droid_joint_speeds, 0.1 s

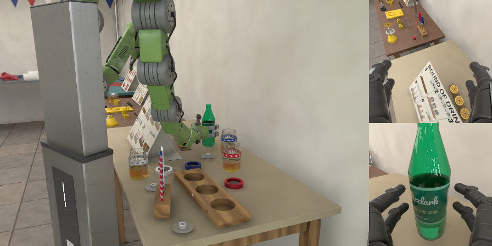R joints -25 1 17 42 15 31 62, 627 14 97, 96 26 -9, 27 -96 0, 82, tips 18 -50 147, 18 49 147, -18 48 147, -18 -48 147. L joints 0 -38 72 106 115 117 -107, 482 308 416, 63 44 -64, 58 -82 0, 126, tips 18 74 147, 18 -74 147, -18 -74 147, -18 74 147. Torso joints 833. Base. Camera -633 -959 543, 72 65 -25, 67 -75 -1

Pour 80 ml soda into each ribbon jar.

[0.06, 0.84, -0.49, -0.61, -0.36, 0.27, 0.22, 0.40, 0.000, 0.020, 0.000, 0.000, -0.032, 0.000, 0.000, -0.032, 0.000, 0.000, 0.032, 0.000, 0.00, -0.01, 0.00, 0.01, 0.00, 0.00, 0.00, 0.00, 0.000, 0.000, 0.000, 0.000, 0.000, 0.000, 0.000, 0.000, 0.000, 0.000, 0.000, 0.000, 0.000, 0.000, 0.000, 0.00]
